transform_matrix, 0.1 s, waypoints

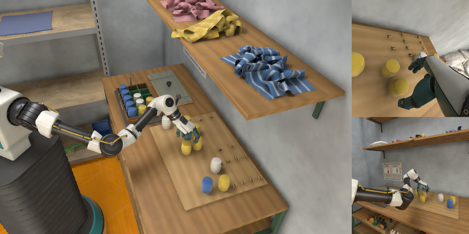R 390 -723 114, 0 0 -100, -2 -100 0, 76, tips 15 1 125, 24 92 126, 7 92 126, -10 40 66, -21 39 60. Base. Camera -551 -1086 1116, 69 31 -65, 41 -91 0
matrix: 1.000 -0.018 0.004 0.390 -0.018 -1.000 -0.003 -0.723 0.004 0.003 -1.000 0.114; gripper: 0.076; thumb: 0.015 0.001 0.125; index: 0.024 0.092 0.126; middle: 0.007 0.092 0.126; ring: -0.010 0.040 0.066; little: -0.021 0.039 0.060
base: 0.000 0.000 0.000

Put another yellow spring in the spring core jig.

matrix: 1.000 -0.008 0.000 0.389 -0.008 -1.000 0.000 -0.725 0.000 0.000 -1.000 0.078; gripper: 0.067; thumb: 0.015 0.006 0.125; index: 0.024 0.088 0.126; middle: 0.007 0.085 0.126; ring: -0.010 0.040 0.065
